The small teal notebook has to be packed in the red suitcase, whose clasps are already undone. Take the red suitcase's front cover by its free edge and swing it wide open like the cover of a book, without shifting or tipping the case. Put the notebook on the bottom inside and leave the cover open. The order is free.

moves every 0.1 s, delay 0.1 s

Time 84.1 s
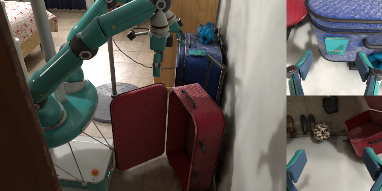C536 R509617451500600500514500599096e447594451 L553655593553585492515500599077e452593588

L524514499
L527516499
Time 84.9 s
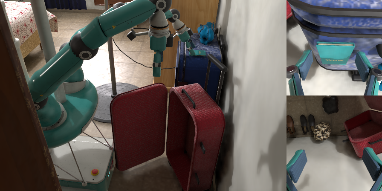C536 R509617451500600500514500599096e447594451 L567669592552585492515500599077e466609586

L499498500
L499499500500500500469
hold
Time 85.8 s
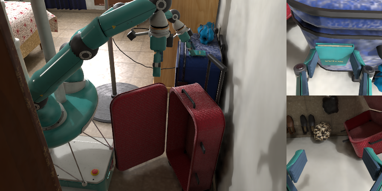C536 R509617451500600500514500599096e447594451 L567669592552585492515500599059e466609586

R499499502502496498500 L496487500
R497501505503492496500 L492476498500501500500
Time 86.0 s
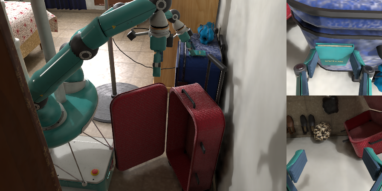C536 R509617451500600500514500599096e447594451 L567669592552585492515500599059e466609586

R495501507505490493500 L487468493500503500500
R495501509506487492496 L483469488500505500500
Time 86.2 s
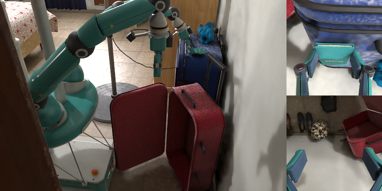C536 R509617452502600502508497600096e443590449 L566664592552585492515500599059e464606586

R495502509506486492500 L479476480500510500500
R495503509506486491495 L476484471500515500500
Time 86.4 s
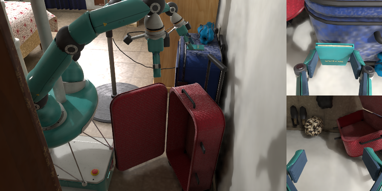C536 R508618454508599507498493600096e436586446 L562657589552585490519500598059e461601585

R494502509507486491500 L474489468500518500500
R494502509507486491500 L474490467499518501500
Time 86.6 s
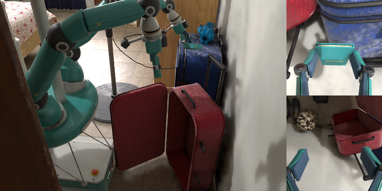C536 R507619456513598513486489598091e431582443 L557654583551585485530499595059e456596585

R495502509506486491500 L474490467499517501500
R495503509506485492496 L474490467500518500500
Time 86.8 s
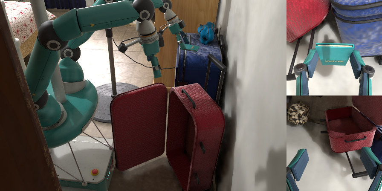C536 R506620459518596520475485596091e426580441 L551652576548585478542500591059e452592584

R495502509507485492500 L474490467500518500500
R495502510507486491500 L475490467500517501500
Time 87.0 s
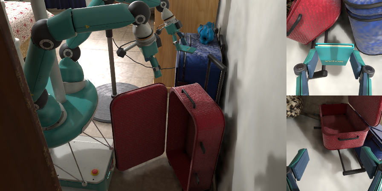C536 R505621461521594526463483591087e422579439 L546650568545585472554499584059e449589583

R495502510506486491500 L474490467499517501500
R495503509506486492497 L474490467499518500500
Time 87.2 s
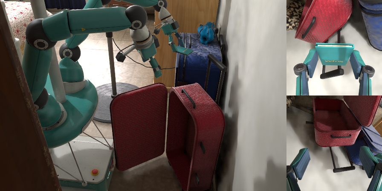C536 R504622463524591534452481586087e419578437 L540648561540585466565500576059e446586582

R495503509507486492500 L474491468500518500500
R494502509507486492500 L475491467500518500500
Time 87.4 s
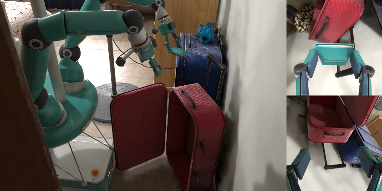C536 R503623465525588540442481579084e417577436 L535646554536585461574500567059e443584581

R494502509506485492500 L474490468500517500500
R494502509506485491497 L474490468499517501500
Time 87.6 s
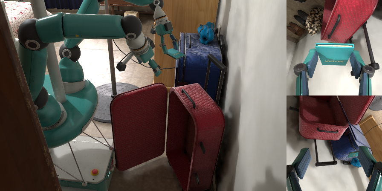C536 R502624467526584548432480571084e415577435 L529645546530585456583499556059e441582580

R495502509506486491500 L474490468499518501500
R494503510506486492500 L474490468500518500500
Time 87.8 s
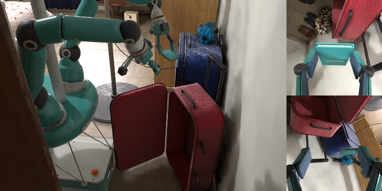C536 R501624469526580555423482562081e414577434 L523643539524585453589500545059e439581579

R494503510507486492500 L474490467500517500500
R494503509507486492497 L474490467500517500500
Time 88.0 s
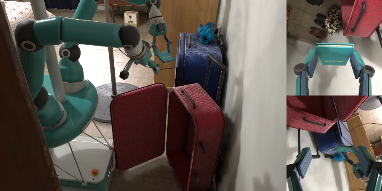C536 R499625471524576561416485552081e413577433 L518641532517585450595500532059e438580577

R495503509506485492500 L474490468499518500500
R494502510506485492500 L474490469499518501500
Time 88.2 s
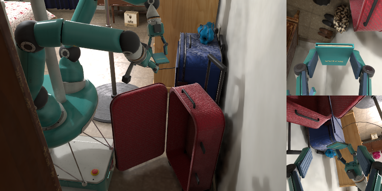C536 R498626473522571567410488542078e414577432 L512639524511585449598499519059e437579575

R494502509506486492500 L475491469500517501500
R494503508506487492500 L476491470500515500500
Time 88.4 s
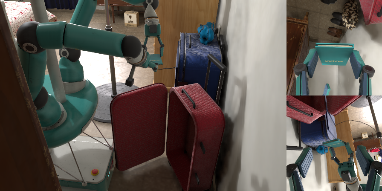C536 R497627475518566573405492531078e415578432 L506637518503585447600500506059e437578573

R495502507505489494500 L481493476500512500500
R497501505503492496497 L486494484499509500500
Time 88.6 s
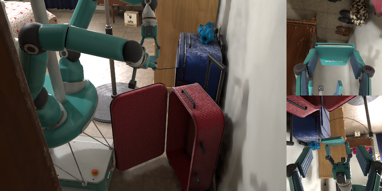C536 R496628477514562577402496521078e417579431 L501635511497585448600500494059e437578570

R498500502502496497497 L493496492499505500500
hold
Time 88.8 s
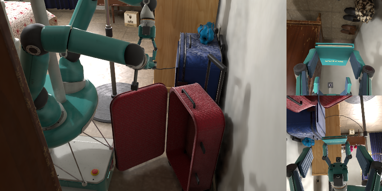C536 R495628478511559580401499514078e418579431 L498634507493585448599500487059e438578569

hold
hold
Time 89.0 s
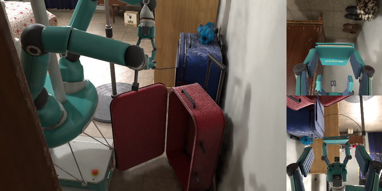C536 R495628478511558580401500513075e418579431 L498634506492585448599500485059e438578568

hold
hold
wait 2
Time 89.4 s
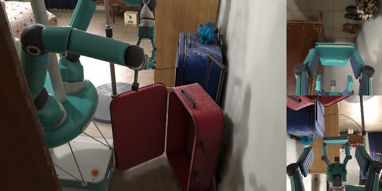C536 R495628478511558580401500514075e418579431 L498634506492585447599500485059e438578568

R499498500
hold
R499498501
hold
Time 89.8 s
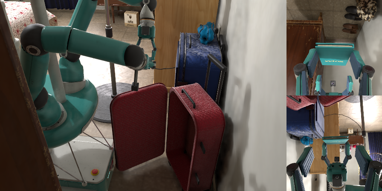C536 R495628478511558580401500514075e418579431 L498634506492585447599500485059e438578568

R500498500
R500499501
R500503508
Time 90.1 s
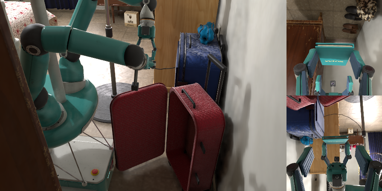C536 R495628479511558580401500514075e418579431 L498634506492585447599500485059e438578568

R501506516
R501508521
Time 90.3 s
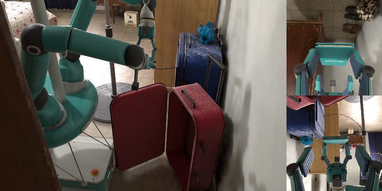C536 R495629480511558580401500514075e418579431 L498634506492585448599500485059e438578568

R501508522500501500500
R501507519
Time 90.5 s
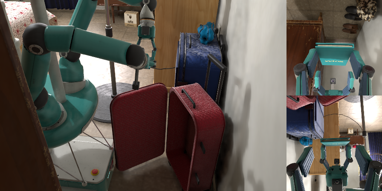C536 R495631485511558580401500513075e419579433 L498634506492585448599500485059e438578568

R500505516
R500503510
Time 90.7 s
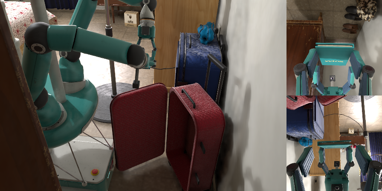C536 R496633489512558580401500514075e420579434 L498634506492585447599500485059e438578568

hold
hold
